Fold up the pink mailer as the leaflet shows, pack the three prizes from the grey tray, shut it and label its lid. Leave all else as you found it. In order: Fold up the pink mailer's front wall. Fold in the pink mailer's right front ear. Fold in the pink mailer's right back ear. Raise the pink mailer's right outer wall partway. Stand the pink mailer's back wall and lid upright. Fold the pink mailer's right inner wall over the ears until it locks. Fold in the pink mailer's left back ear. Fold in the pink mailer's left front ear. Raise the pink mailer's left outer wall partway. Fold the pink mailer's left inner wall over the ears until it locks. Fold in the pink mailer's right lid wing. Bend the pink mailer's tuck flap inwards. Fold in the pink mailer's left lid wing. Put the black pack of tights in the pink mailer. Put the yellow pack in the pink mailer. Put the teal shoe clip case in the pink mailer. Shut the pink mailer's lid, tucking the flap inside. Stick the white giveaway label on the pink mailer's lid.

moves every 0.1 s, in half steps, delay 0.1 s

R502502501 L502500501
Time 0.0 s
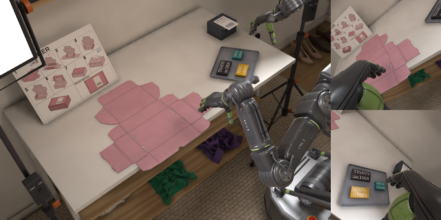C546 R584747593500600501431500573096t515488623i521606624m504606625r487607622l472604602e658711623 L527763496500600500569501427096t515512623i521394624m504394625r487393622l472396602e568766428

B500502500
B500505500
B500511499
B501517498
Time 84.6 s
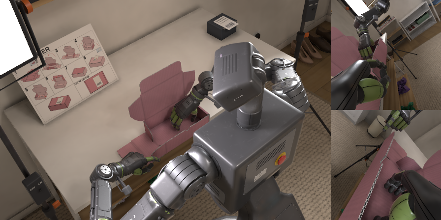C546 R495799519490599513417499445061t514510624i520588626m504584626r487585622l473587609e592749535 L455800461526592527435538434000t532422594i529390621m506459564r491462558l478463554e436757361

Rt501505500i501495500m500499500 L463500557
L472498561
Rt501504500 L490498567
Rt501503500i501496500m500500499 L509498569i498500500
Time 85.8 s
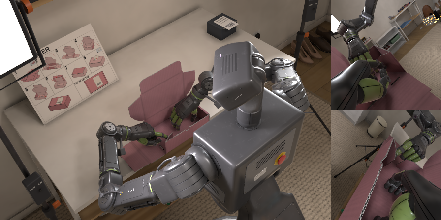C546 R495799519490599513417499445061t514510624i520588626m504584625r487585622l473587609e592749535 L463800494536592512412538472000t532422594i528391621m506460564r491462558l478463554e436767411

Rt501505500i501495500m500499500 L499504492499492502500i501498500
L460500487499456502500
Rt501504500 L443500473500438500500i501500500
Rt500503501i500495500 L447500458500436500500
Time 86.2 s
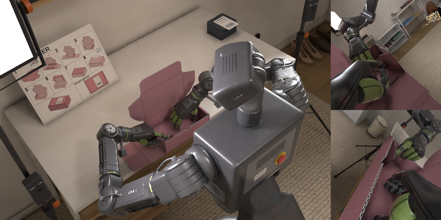C546 R495799519490599513417499445060t515510624i521588625m504583625r487585622l473587609e592749535 L458800491533593519419538454000t532422594i528389621m506460564r491462558l478463554e435768402

Rt500502501i500496500m500501500 L450502440500450500500i501501500e491488378
L452504427503468500500i500501500e493476388
Rt501501500 L463506423508470493500
L480504423515462486500
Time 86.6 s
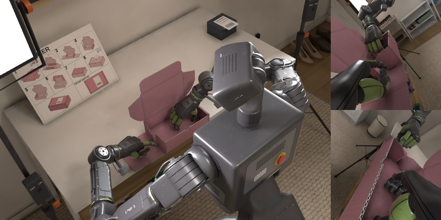C546 R495799519491599513417500445061t514510624i520588625m504584625r487585622l473587609e592749535 L449800478527592529435539434000t532422594i529390621m506460564r491462558l478463554e434766382

Rt501502500 L493508425521458485500
L500510430520460487500
L502516434518464489500
Rt501501501 L508526436520466490500
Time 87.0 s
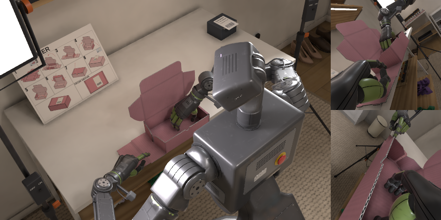C546 R495799519490599513417499445061t514509624i520588625m504584625r487585622l473587609e592749535 L447800462524584549462554425000t532422594i529390621m506460564r491462558l478463554e442761355

L510538440520468493500
Ri501497501 L508552449516472495500
L504562471511480496500
Rt501502500 L496562499e537540517
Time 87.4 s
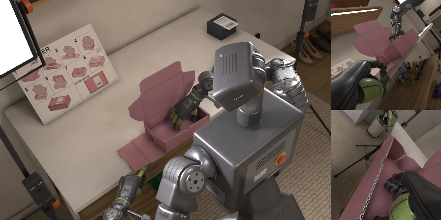C546 R495799519491599513417500445061t514509624i520587625m504584625r487585622l473587609e592749535 L448809450515575564482566427000t532422594i529390621m506460564r491462558l478463554e465766341

Rt501504500i501496500m500499500 L485550521e496530532
Rt501505500i501495500 L478528533e479522535
L477498535498502499500e471508526
Rt501504500 L484464528500508500500e457488511
